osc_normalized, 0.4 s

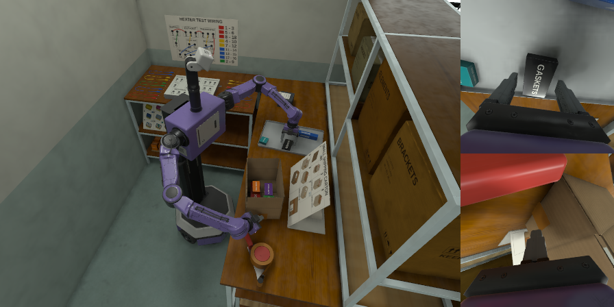R 631 -219 82, 12 80 -59, -91 33 25, 0. L 467 409 39, 5 -20 -98, 97 23 0, 78. Base. Camera 927 -859 1276, -42 56 -72, 81 59 -1

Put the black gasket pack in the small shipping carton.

[0.000, 0.000, 0.000, 0.000, 0.000, 0.000, 1.00, -0.001, -0.001, -0.032, 0.000, 0.000, 0.000, -0.65, 0.000, 0.000, 0.000]
